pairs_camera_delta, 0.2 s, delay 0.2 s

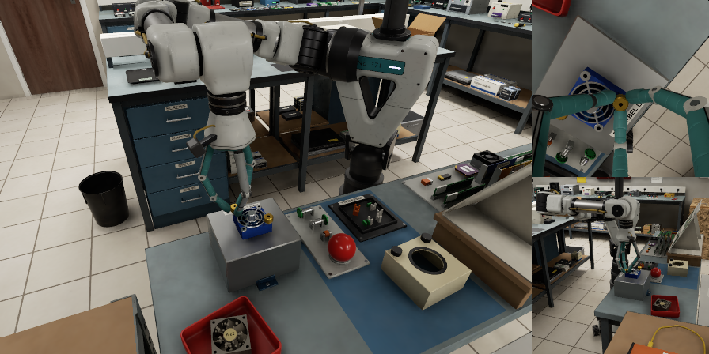R -60 58 638, 0 83 56, -46 -50 73, 12, tips 0 -12 199, 11 7 199, -11 6 199. Camera 531, 0 -83 -56

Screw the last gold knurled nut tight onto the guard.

position x=-1 y=+0 z=+1 rotation rx=+0.1 ry=+48.1 rz=+33.1 grip=-12 thumb thumb_x=+0 thumb_y=+15 thumb_z=-5 index index_x=-18 index_y=-10 index_z=-8 middle middle_x=+16 middle_y=-10 middle_z=-7
